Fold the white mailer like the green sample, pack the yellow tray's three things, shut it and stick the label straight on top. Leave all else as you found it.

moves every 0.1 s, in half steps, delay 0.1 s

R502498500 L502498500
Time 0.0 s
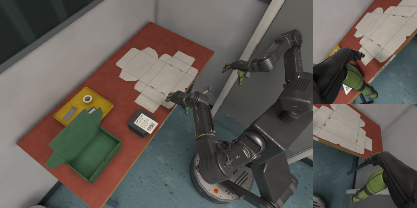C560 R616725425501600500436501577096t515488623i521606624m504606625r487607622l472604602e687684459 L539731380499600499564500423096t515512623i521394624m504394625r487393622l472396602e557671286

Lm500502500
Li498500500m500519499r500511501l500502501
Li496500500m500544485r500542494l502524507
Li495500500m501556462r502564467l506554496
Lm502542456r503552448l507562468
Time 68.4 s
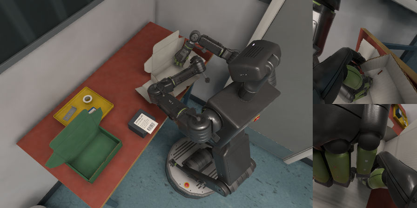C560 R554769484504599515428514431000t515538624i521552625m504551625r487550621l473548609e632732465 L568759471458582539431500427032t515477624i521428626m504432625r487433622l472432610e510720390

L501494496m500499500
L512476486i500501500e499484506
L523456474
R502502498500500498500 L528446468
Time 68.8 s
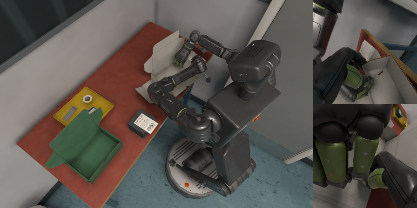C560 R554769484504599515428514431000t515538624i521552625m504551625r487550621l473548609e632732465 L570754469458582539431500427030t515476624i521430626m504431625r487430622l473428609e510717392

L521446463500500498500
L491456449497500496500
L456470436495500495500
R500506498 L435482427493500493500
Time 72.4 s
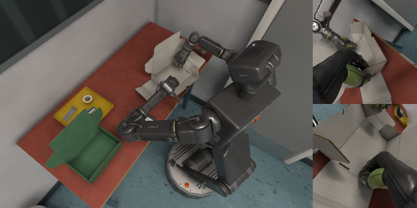C560 R554772484505599515429514431000t515539624i521552625m503551625r488549621l473548609e632733465 L529757425471591528431501427011t515468624i521442626m504441625r487440622l473437609e477717337

Lt500496500i500507499m500505500r500505500l500504500
Lt500496500i500504499m500505500r500505500l500505500
Lt500496500m500505500r500505500
Lt500496499i500503499m500501499r500507500l500509500
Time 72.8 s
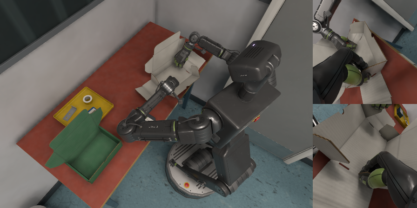C560 R554772484505599515429514431000t515539624i521552625m503551625r488549621l473548609e632733465 L529757425471591528431501427002t515464625i521448626m504447626r487446622l472443609e477717337

Lt501488495i499508497m500501498
Lt502480492i499512495m500503497
L500498502498500500500t502478491i499513495m500504498r501504498
L495500509496500499500r501505498
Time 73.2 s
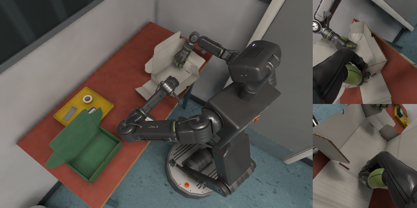C560 R554772484505599515429514431000t515539624i521552625m503551625r488549621l473548609e632733465 L528757425471591528431500427000t515462624i522449625m504448624r487451622l472451609e477717337

L488502516495502495500
L483504521493502493500r501504498
L479508523491502491500r501504498e498488514
L479510521491502491500i497513494m501504498e498488514
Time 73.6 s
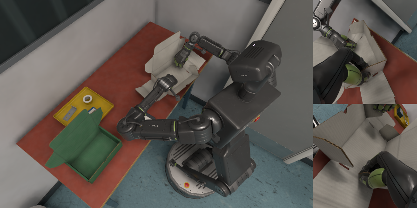C560 R554772484504599515429514431000t515539624i521552625m503551625r488549621l473548609e632733465 L526758429476594524430500428000t516462624i523450626m504448624r488453621l472451609e477715340

L479512519491500491500e500494512
L479516519490500489500e502498514
L479518519490500489500
L480520517490500489500m500505497r500499500
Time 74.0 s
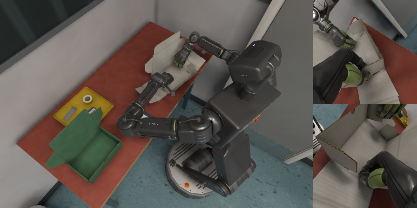C560 R554772484504599515429514431000t515539624i521552625m503551625r488549621l473548609e632733465 L522760432482597518430500429000t515461624i520449625m505448625r488455620l472451609e477713342

L482522517490500489500r500501500
L484524516491498491500
R502508500500500500500 L486526512491498491500
R504508499503500510500 L489528510491500493500
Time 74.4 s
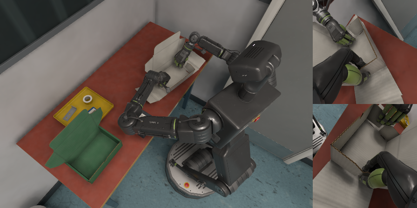C560 R554772484504599515429514431000t515539624i521552625m503551625r488549621l473548609e632733465 L519764436490599510430501428000t515461624i519449625m505448624r488455621l472451609e478714345

R506508499509498521500 L489530508493500493500
R508508499514498526500e555520488 L493522505495500497500
R508510499514498528500e557520486 L496514501
R508510501512498529500
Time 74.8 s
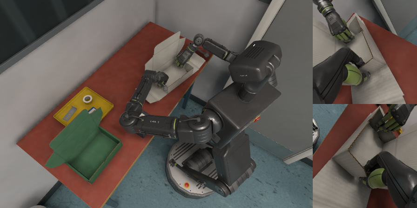C560 R554772484489597522428508431000t515539624i521552625m503551625r488549621l473548609e639736463 L518767437494600507430501428000t515461624i519449625m505448624r488456621l473451609e479716347

R508512501512498529500
R506512499514498530500
R506512501514498530500
R506514501514498528500
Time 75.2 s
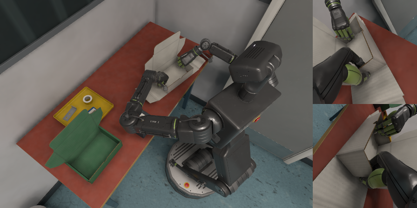C560 R555772484465588532429497430000t515538624i521551624m503551625r487550621l472549609e652741458 L518767437494600507430501428000t515461624i519449625m505448624r488456621l473451609e479716348

R506514501514500526500
R504512501509500519500
Rt503523490i499491497l503497499
hold
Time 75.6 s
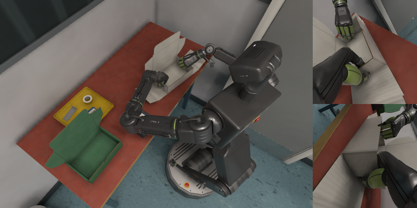C560 R555772483453580536430491429000t515538624i521551624m503551625r487551622l471551610e658744454 L518767437494600507430501428000t515461624i519449625m505448624r488456621l473451609e479716348

hold
hold
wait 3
R502512502508504503500r501496498l504496498 L498506498
R502512502515506506500 L496498499
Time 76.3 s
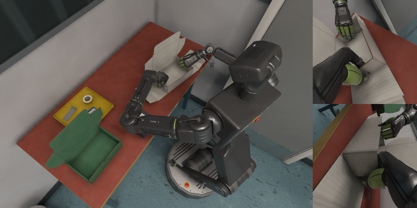C560 R555772484453580537430492429000t515538624i520551625m503551625r487551622l472551610e659744453 L518767437494600507430501428000t515461624i519449625m505448624r488456621l473451609e479716348

R502512502517508506500 L498496498
R504512501517508506500
R504512501517508508500i500492497l501497499
R504510501517508508500
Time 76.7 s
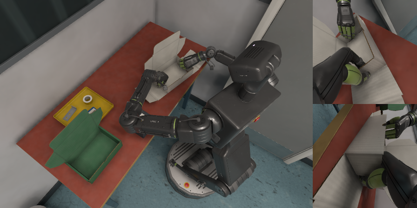C560 R555772483451573547428496431000t515538624i520551625m503551625r488551622l473551609e662745451 L518766437494600506430500428000t515461624i519449625m505448624r488456621l473451609e479716348

R506508501519508507500
R506508501519508507500 L500502500
R509508505513508506500 L501502506500504500500
R511510508507508505500 L500502514500506500500
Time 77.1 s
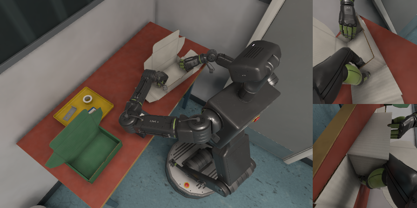C560 R555771484451566558424501435000t516539624i521552625m503552626r488551622l473551610e664747448 L517766437494600506430500428000t515461624i519449625m505448624r488456620l473451609e479716348

R516512516505510505500t502521491i499490496m502492496l502496498 L498502525500510500500t502481492l500501500
R519512519505512505500 L497502535500514500500
R522512523505514505500 L498500539498514500500
R520512523505514505500 L498500539500514500500
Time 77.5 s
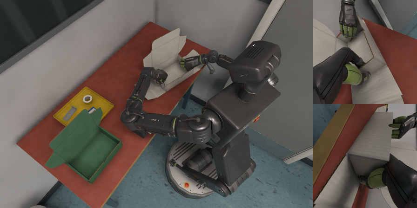C560 R558771486456565563419502441000t516539624i521551625m504551626r488551622l473550609e666748446 L517766443495600507424501435000t515461623i519449625m505448624r488456620l473451609e481716355

R517512520505512505500t501521491i500491496m500493497l502497499 L499500533500512500500
R512512514505508503500 L499500522500508502500
R507516509
R505518507
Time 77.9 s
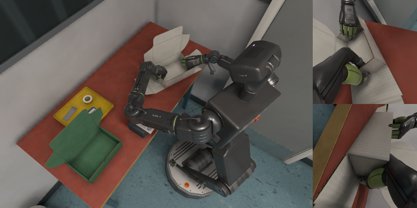C560 R560771489461565566415502448000t516539624i522551625m504551626r488551622l473550609e666749445 L516766449495600507420500440000t515461623i519449625m505448624r488456621l473452609e484716361

L502502500500500500500
Rt502522491i498489495r500497499l500499500
L502500502
hold
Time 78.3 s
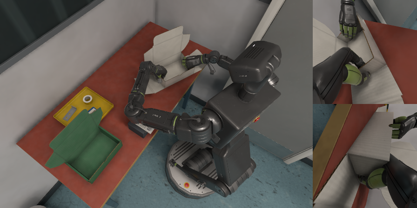C560 R560771489462565566415503448000t516539624i522551625m504551626r488551622l473550609e666749445 L516766449495600507420500440000t515461623i519449625m505448624r488456621l473452609e484717361

Lt502486495i500511496m500504499
Lt500495499i500504499m500501500
Lt500501500i500499500m500499500r500499500l500499500
Lt500503500i500497500m500497500r500496500l500496500
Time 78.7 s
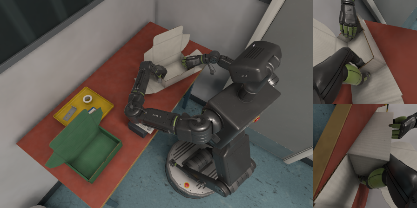C560 R560771489462564566414502448000t516539624i521551625m504551626r487551622l473550610e666749445 L516766449495600507420500440000t515462624i519449626m505448625r488456621l473452609e484717361

Lt500505500i500495500m500495500r500496500l499495500
Lt500517500i500481500m500483500r499476501l499476501
Lt500528500i500471499m500472500r500459501l500474501
Lt500522500i501477499m500476500r500466500l501471500
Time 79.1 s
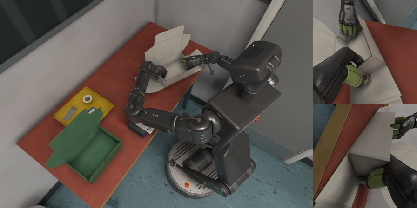C560 R561771489461564566415502448000t516539624i520552625m504551626r487551622l473550610e667749445 L516766449495600507420500440021t515473624i519437626m505437625r487442621l471437610e484717361

Li501484499m500485500r501483500l501484499
Li501494500r500496500l500491499
Ll500496499
hold
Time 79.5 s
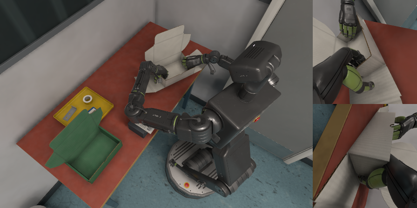C560 R561771489461564566415502448000t516539624i520552625m504551626r487551622l473550610e667749445 L516766449495600507420500440059t515491624i520416625m505416625r487415622l472413609e484717361

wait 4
L500494500
L500466500500502500500
L498436498500504498500e490466501
R503518506505500503500 L489422495503504493500
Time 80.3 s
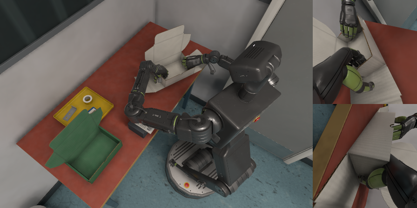C560 R561771489461564566415502448000t516539624i520552625m504551626r487551622l473550610e667749445 L516763449495600507419500441059t515491624i520416625m505416625r487415622l472413609e483716361

L478428489508504487500
L467450483513502478500
L456470478516502471500
L452484477517502467500
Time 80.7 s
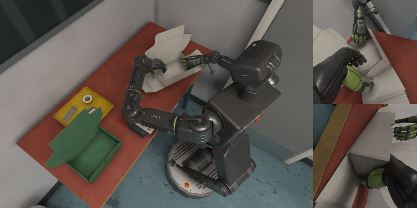C560 R561771489461564566415501448000t516539624i520552625m504551626r487551622l473550610e667748445 L512749447505599513418511443059t515491624i520416625m505416625r487415622l472413609e480712357

L450490475517502465500
L452492475517502467500
L452492477517500467500
L450494475517500467500e503522481
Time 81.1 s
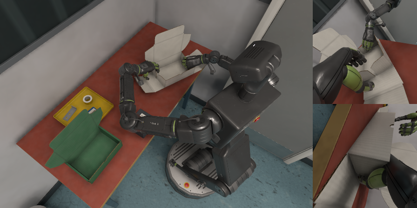C560 R561771489461564566415501448000t516539624i520552625m504551626r487551622l473550610e667748445 L501746442532591527425541449059t515491624i520416625m505416625r487415622l472413609e480720347

L448502473516502469500e506520487
L443522470512502474500e510522497
L443546468509500480500e511524505
L456562474505500491500e512520510
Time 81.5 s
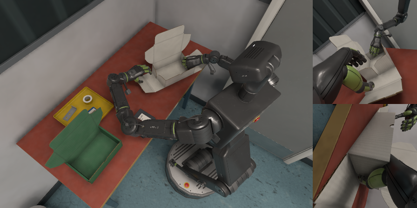C560 R561771489461564566415501448000t516539624i520552625m504551626r487551622l473550610e667749445 L490748435551578536436562455059t515491624i520416625m505416625r487415622l472413609e482725345

L475570483e514518516
L495568495e515518520
L504560501
L507534503
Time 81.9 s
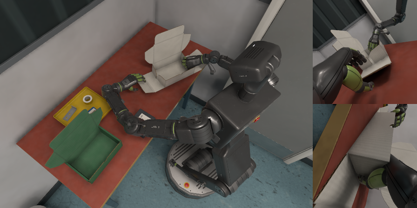C560 R560771489461564566415501448000t516539624i520552625m504551626r487551622l473550610e667749445 L485762432553576537437565456059t515491624i520416625m505416625r487415622l472413609e485729349

L504510501
hold
hold
L516498512500500500500
L529496520
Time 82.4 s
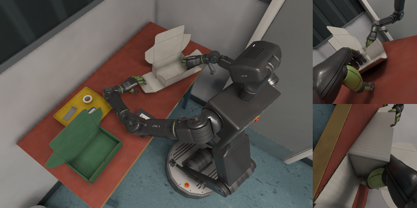C560 R561771489461564566415501448000t516539624i520552625m504551626r487551622l473550610e667749445 L485765433553577537437564456059t515491624i520416625m505416625r487415622l472413609e485730350

L534490523
L529482522
L525470517
L520460513
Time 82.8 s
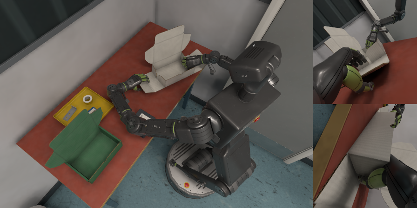C560 R561771489461564566415501448000t516539624i520552625m504551626r487551622l473550610e667749445 L491764437553577537437564456059t515491624i520416625m505416625r487415622l472413609e486731350

L520454513
L527452516e491486495
L531452522e492484497
L536452523
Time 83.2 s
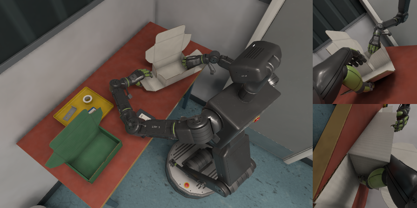C560 R561771489461564566415501448000t516539624i520552625m504551626r487550622l473549609e667748445 L496753440552577537437564456060t515491624i520416625m505416625r487415622l472413609e484728348

L542456526
L545456530t501498501m499499501
L549462531t501497501
L553470533500500498500t501496501
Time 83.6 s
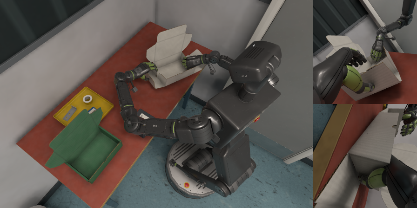C560 R561771489460564566415501448000t516539624i520552625m504551626r487550622l473549609e667748445 L505744446552577537437564456063t515494624i520416625m504416625r487415622l472413609e484726350

L556478536t501494500
L558484538e508498525
L558492536t501495500e508498525
L556498534
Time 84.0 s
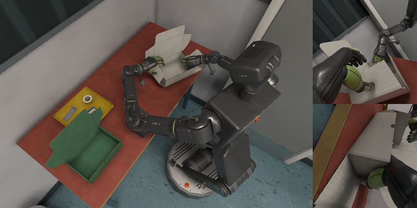C560 R560771489461564566415502448000t516539624i520552625m504551626r487550622l473549609e667749445 L516740453553577537437564456060t515490624i520416625m504415626r487415622l472413609e485726356

L551510533
L547518530t501499500
L544524528t501501500
L542518526
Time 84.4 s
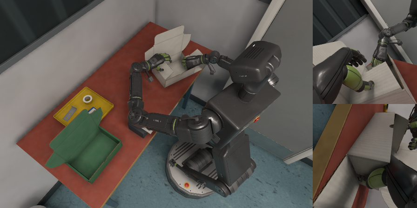C560 R560771489461564566414502448000t516539624i520552625m504551626r487550622l473550610e667749445 L525742459553577537437564456058t515488625i520416625m504415626r487415622l472413609e488727360

L520488511t501501500
L493454495t500502500e485476494
L473436484e476466485
L462438477502500498500t500503500e477472481
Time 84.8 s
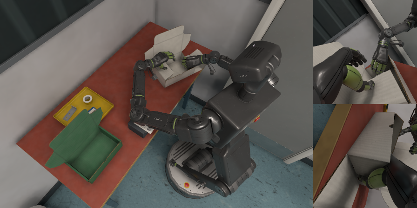C560 R561771489462564566414502448000t516539624i520552625m504551626r487551622l473550610e667749445 L529739461553577537437564456057t516488625i520416625m504415626r487415622l472413609e489726362

L446456463e477484469
L431474453503500495500e478492461
L420486449505500495500t499501499e482496456
L418492447503500495500t499500500e486496460
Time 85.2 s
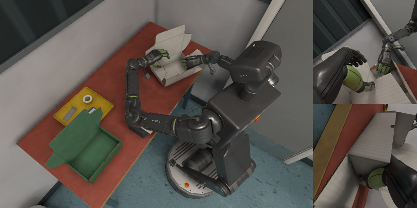C560 R561771489461564566415501448000t516539624i520552625m504551626r487550622l473550609e667749445 L517730454554575538438566457060t516491625i520416625m504415626r487415622l472413609e484722356

L420496447503500495500e487496466
L422498447503502495500e489494469
L422506449e490492475
L428512452
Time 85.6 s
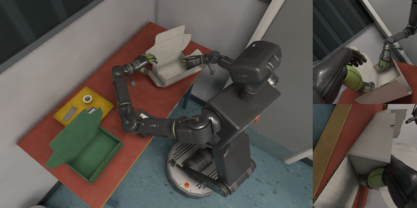C560 R561771489461564566415501448000t516539624i520552625m504551626r487550622l473550609e667749445 L500729442557572540441569459060t515491624i520416625m504415626r487415622l472413609e481721347

L457508470
L487500492
hold
hold
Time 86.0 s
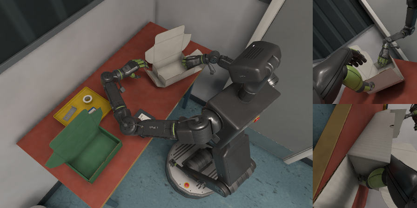C560 R560771489461564566415502448000t516539624i520552625m504551626r487550622l473550609e667749445 L489730436557572540441570459060t515491625i520416625m504415626r487415622l472413609e480720345

L504500501
hold
L504500501
hold
L504500501
hold
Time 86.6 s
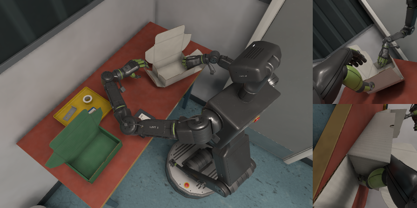C560 R560771489461564566415501448000t516539624i520552625m504551626r487550622l473550609e667749445 L489731436557572540441570459060t515491625i520416625m504415626r487415622l472413609e480720345

hold
hold
L491540493
L484582484
L488592488
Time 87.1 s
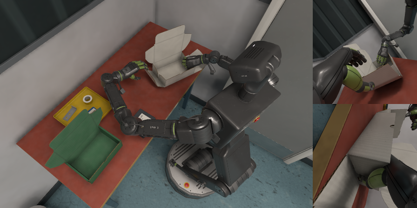C560 R561771489461564566415501448000t516539624i520552625m504551626r487550622l473550609e667749445 L488737435557572539441570459060t515491625i520416625m504415626r487415622l472413609e480721345

L500578498
L509570505e514518512
L517562508500498500500
L533540519503498495500
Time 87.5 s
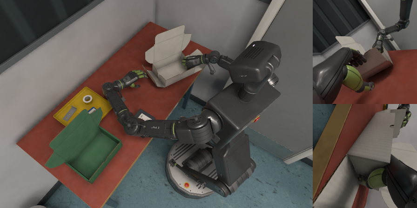C560 R560771489461564566415502448000t516539624i520552625m504551626r487550622l473550609e667749445 L488755434558571540442570459060t515491625i520416625m504415626r487415622l472413609e484729347

L549518531507500491500
L558504538506500489500
L560500538505500491500
L558492538503500495500
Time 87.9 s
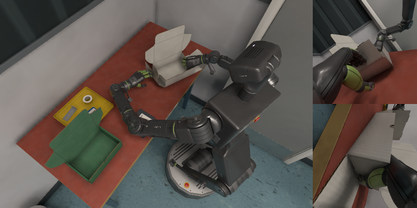C560 R560771489461564566415501448000t516539624i520552625m504551626r487550622l473550609e667749445 L500758442563565543447576462060t515491625i520416625m504415626r487415622l472413609e489735351

L558484538e505504509
L556482536495500507500i501499500e499494506
L554484535490500514500e497490508
L549490531487500522500e494482511
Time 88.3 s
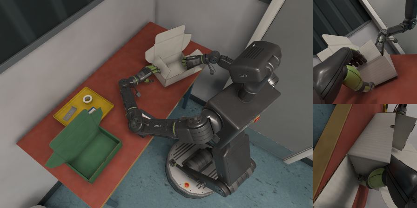C560 R560771489461564566415501448000t516539624i520552625m504551626r487550622l473550609e667749445 L511755449560569541444573460059t515491625i521416625m504417625r487415622l472413609e489734353

L544500526482500527500e488474514
L535506521478500529500e486468516
L526510514480500529500m501498500e487466520
L515506508487500520500
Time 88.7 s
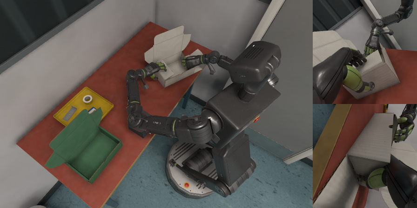C560 R560771489462564566414502448000t516539624i520552625m504551626r487550622l473550610e666749445 L517756453546583532432556452060t515491625i521415625m504416625r487415622l472413609e487730355

L507502503
hold
Lm500501500
L502500502498500502500t500495500i500506500m500500501r500505500l500506500
